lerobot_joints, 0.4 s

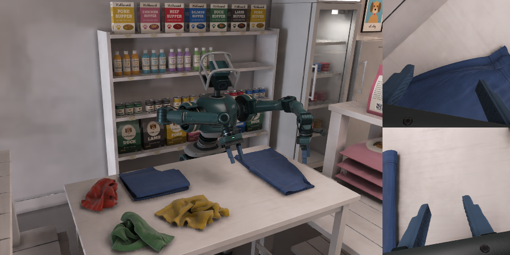R joints 118 51 -107 106 -97 70 -126, 545 -221 1043, 52 4 -85, 6 -100 -1, 48. L joints 107 19 -108 56 -77 85 -112, 623 171 1000, 12 5 -99, 55 -83 2, 91. Torso joints 346. Base. Camera 1737 -1166 1723, -82 47 -33, 50 87 1
{"right_j1.pos": 118.0, "right_j2.pos": 50.6, "right_j3.pos": -107.4, "right_j4.pos": 106.0, "right_j5.pos": -96.5, "right_j6.pos": 69.7, "right_j7.pos": -126.3, "right_grip.pos": 43, "left_j1.pos": 106.9, "left_j2.pos": 19.1, "left_j3.pos": -107.7, "left_j4.pos": 55.7, "left_j5.pos": -76.6, "left_j6.pos": 85.2, "left_j7.pos": -111.9, "left_grip.pos": 83, "t1.pos": 346.2, "forward.pos": 0.0, "left.pos": 0.0, "turn_left.pos": 0.0}

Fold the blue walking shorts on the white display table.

{"right_j1.pos": 115.4, "right_j2.pos": 46.2, "right_j3.pos": -106.8, "right_j4.pos": 102.0, "right_j5.pos": -97.7, "right_j6.pos": 66.6, "right_j7.pos": -127.6, "right_grip.pos": 43, "left_j1.pos": 107.0, "left_j2.pos": 18.9, "left_j3.pos": -107.7, "left_j4.pos": 58.7, "left_j5.pos": -80.3, "left_j6.pos": 80.9, "left_j7.pos": -118.7, "left_grip.pos": 75, "t1.pos": 346.2, "forward.pos": 0.0, "left.pos": 0.1, "turn_left.pos": 0.0}
